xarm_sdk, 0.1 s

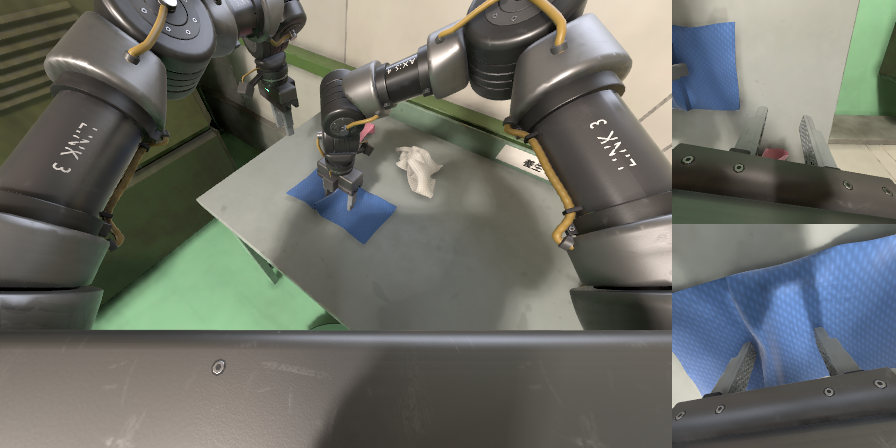R 517 -9 14, 0 0 -100, -64 -77 0, 71. L 683 144 127, 0 0 -100, 77 64 0, 40. Base. Head 0 58. Camera 119 0 514, 53 0 -85, 0 -100 0
right.set_servo_cartesian([516.9, -8.7, 13.9, -179.9, 0.0, -39.6])
right.set_gripper_position(551)
left.set_servo_cartesian([682.9, 143.9, 126.9, -179.9, 0.0, 130.0])
left.set_gripper_position(309)
base.move(0.0, 0.0, 0.0)
head.move(0.0, 58.0)

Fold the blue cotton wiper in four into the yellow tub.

right.set_servo_cartesian([516.1, -8.6, 11.8, -180.0, 0.0, -39.6])
right.set_gripper_position(505)
left.set_servo_cartesian([683.4, 143.9, 126.6, -179.9, 0.0, 130.0])
base.move(0.3, 0.0, 0.0)
